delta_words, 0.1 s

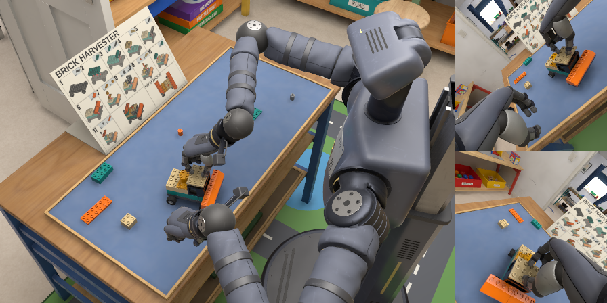R -83 983 768, -1 100 -4, -96 0 27, 9, tips 15 31 124, 15 65 125, 7 44 63, -10 43 56, -22 42 51. L -92 979 565, 1 100 0, 77 0 -64, 23, tips 15 -28 125, 23 -66 125, 6 -66 125, -10 -41 66, -21 -40 59. Base. Camera 1859, 0 76 65, 100 0 0

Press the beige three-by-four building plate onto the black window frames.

R right 2 down 2 away 3 tipnear 4 close 9t501510497i501490497m500500500r500500500l500500500 L away 1 tipaway 0 open 1t500500500i500500500m500500500r500500499l500500499 B500500500
